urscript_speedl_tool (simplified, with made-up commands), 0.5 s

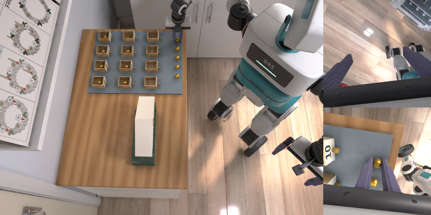R 46 1252 936, 0 100 0, 100 0 -4, 21. L 414 943 169, 0 100 0, -65 0 76, 128. Base. Camera 2126, -3 92 39, 100 3 0

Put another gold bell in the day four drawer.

right: speedl(in_tool([0.001, -0.016, -0.103, 0.00, 0.00, 0.00]), a=5)
right: rq_move(255)
left: speedl(in_tool([0.000, 0.000, 0.000, 0.00, 0.00, 0.00]), a=5)
left: rq_move(0)
set_base([0.000, 0.000, 0.000])
